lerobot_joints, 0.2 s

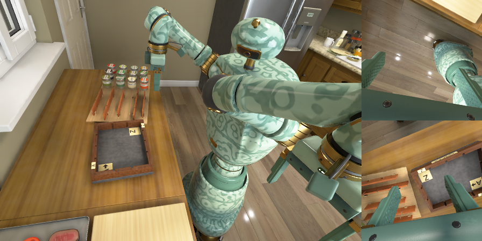R joints 138 33 -94 106 -96 119 -128, 424 -121 283, 0 1 -100, 32 95 1, 70. L joints 126 -14 64 102 -4 149 18, 348 452 338, 0 0 -100, 0 -100 0, 110. Torso joints 242. Base. Camera 651 509 649, -39 -68 -63, -91 40 13
{"right_j1.pos": 138.4, "right_j2.pos": 33.3, "right_j3.pos": -94.4, "right_j4.pos": 106.0, "right_j5.pos": -96.3, "right_j6.pos": 118.6, "right_j7.pos": -128.0, "right_grip.pos": 64, "left_j1.pos": 126.4, "left_j2.pos": -13.7, "left_j3.pos": 63.8, "left_j4.pos": 102.0, "left_j5.pos": -3.7, "left_j6.pos": 149.3, "left_j7.pos": 17.9, "left_grip.pos": 100, "t1.pos": 241.8, "forward.pos": 0.0, "left.pos": 0.0, "turn_left.pos": 0.0}

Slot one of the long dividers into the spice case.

{"right_j1.pos": 137.9, "right_j2.pos": 39.5, "right_j3.pos": -99.0, "right_j4.pos": 105.6, "right_j5.pos": -100.3, "right_j6.pos": 118.7, "right_j7.pos": -128.5, "right_grip.pos": 49, "left_j1.pos": 126.3, "left_j2.pos": -13.7, "left_j3.pos": 63.8, "left_j4.pos": 102.0, "left_j5.pos": -3.7, "left_j6.pos": 149.3, "left_j7.pos": 17.9, "left_grip.pos": 100, "t1.pos": 241.8, "forward.pos": 0.0, "left.pos": 0.2, "turn_left.pos": 0.0}
